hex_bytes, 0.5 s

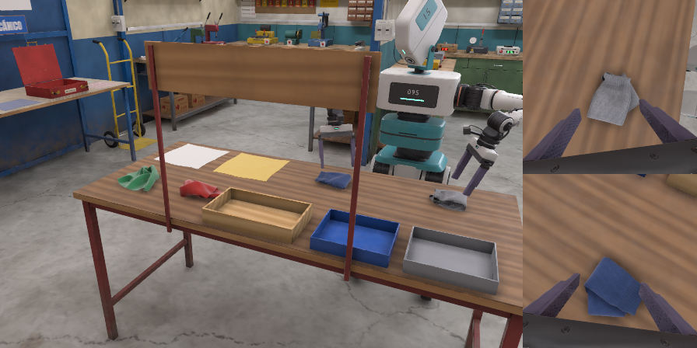R 318 635 1599, 6 96 -29, -99 9 8, 114. L 745 632 1396, -28 95 12, 7 -10 99, 112. Base. Camera 1523, 0 39 92, 100 0 0

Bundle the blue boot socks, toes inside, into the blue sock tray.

7DB7D48768D08FD51F1557EF81786A7078DBB77117800800800
